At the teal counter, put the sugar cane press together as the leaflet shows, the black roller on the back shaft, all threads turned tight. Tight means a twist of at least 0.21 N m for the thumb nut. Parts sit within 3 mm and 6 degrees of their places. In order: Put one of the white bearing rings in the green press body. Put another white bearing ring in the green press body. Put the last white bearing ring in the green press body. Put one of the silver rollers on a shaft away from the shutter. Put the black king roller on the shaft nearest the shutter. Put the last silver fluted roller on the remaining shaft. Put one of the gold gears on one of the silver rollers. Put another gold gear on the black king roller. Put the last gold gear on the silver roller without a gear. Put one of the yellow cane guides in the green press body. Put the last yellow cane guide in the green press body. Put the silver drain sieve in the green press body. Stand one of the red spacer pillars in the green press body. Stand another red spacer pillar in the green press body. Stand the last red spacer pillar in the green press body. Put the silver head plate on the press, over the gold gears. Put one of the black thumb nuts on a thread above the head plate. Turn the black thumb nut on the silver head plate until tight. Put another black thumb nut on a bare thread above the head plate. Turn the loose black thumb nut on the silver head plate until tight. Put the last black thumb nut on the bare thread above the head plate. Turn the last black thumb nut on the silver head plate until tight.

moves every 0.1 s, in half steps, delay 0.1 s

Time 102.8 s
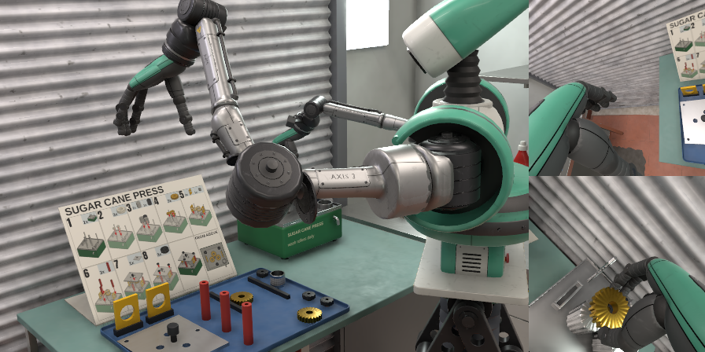C515 R509620719499600501419499558048t515514624i524577625m506576625r490543556l478542551e604582665 L450550533501600499595499468096t515512623i521394624m504394625r487393622l472396602e497559467

R500512498
R500520500
R500526500
R500528500
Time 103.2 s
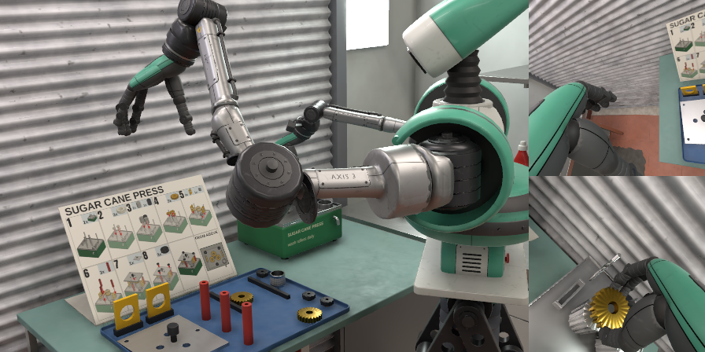C515 R509623719499600501419499558048t514514624i524577625m506576625r490543556l478542551e604583665 L450550533501600499595499468096t515512623i521394624m504394625r487393622l472396602e497559467

R502526500
R502522500
R502516498t502527494m500486496
R500508498
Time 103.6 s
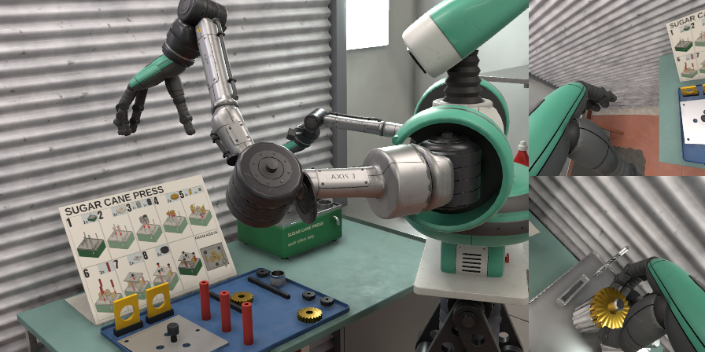C515 R510629719499600501419499558048t514514624i524577625m506576625r490543556l478542551e604585664 L450550533501600499595499468096t515512623i521394624m504394625r487393622l472396602e497559467

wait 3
R500502500t502521497i499490499m500489498
Rt501507499i499497499m500496499
R500500500t500499500i500501500m500501500
Rt500499500i500501500m500501500
